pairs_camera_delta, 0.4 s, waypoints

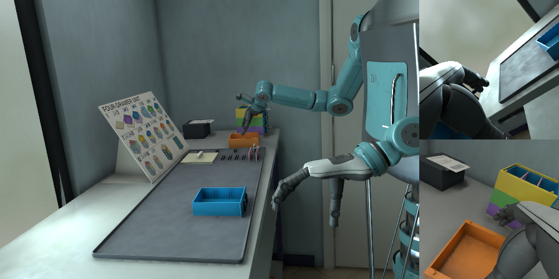R 145 -39 1461, -33 90 28, 14 -25 96, 96, tips 15 -24 116, 21 118 117, 4 118 118. L 182 137 646, -33 92 23, 94 33 6, 96, tips 15 12 123, 21 -106 124, 4 -106 125. Base. Camera 1184, -9 -97 -23

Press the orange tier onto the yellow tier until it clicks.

R: position x=+3 y=+28 z=+7 rotation rx=-0.1 ry=-0.1 rz=+0.5 thumb thumb_x=+0 thumb_y=+0 thumb_z=+0 index index_x=+0 index_y=+0 index_z=+0 middle middle_x=+0 middle_y=+0 middle_z=+0 | base forward=+0 left=+0 turn_left=+0.0
